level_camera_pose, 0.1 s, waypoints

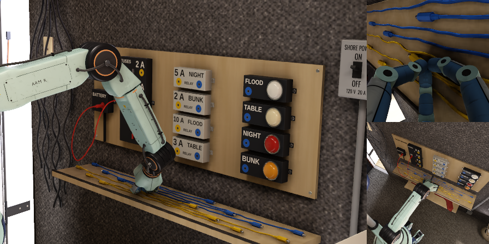R -126 568 1916, -26 62 74, 19 79 -59, 2, tips 0 -9 147, 9 3 147, -9 1 146. Base. Camera 583, 0 18 98, 100 -2 0
R469642729474562574519579441002t500500500i500500500m500500500 B500500500

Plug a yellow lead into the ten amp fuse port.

R468643729474562574521578441000t500507500i493499500m505501500 B500499500
